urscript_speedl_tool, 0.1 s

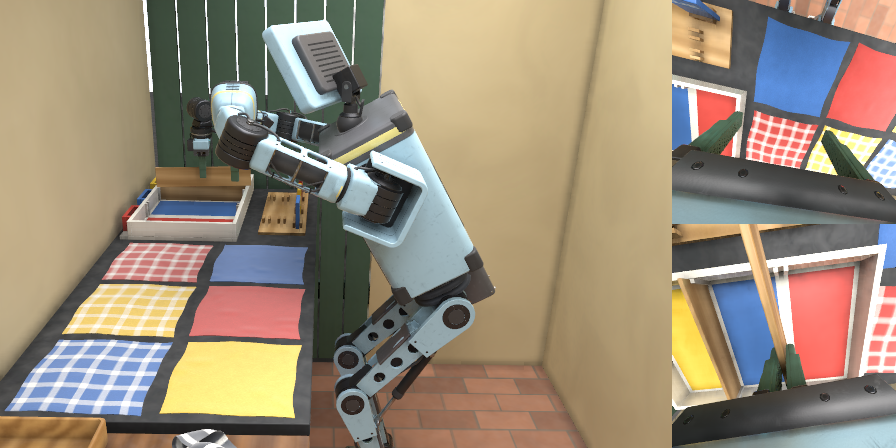R -414 608 1986, -1 100 -1, 13 0 -99, 7. L -254 503 1679, 0 100 0, 2 0 -100, 110. Base. Camera 1569, 1 36 93, 100 -3 0

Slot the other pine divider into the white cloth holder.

speedl(in_tool([-0.079, 0.015, 0.056, 0.00, 0.02, 0.31]), a=5) # right
rq_move(254) # right
speedl(in_tool([0.000, 0.000, 0.000, 0.00, 0.00, 0.00]), a=5) # left
rq_move(0) # left
set_base([0.000, 0.000, 0.00])
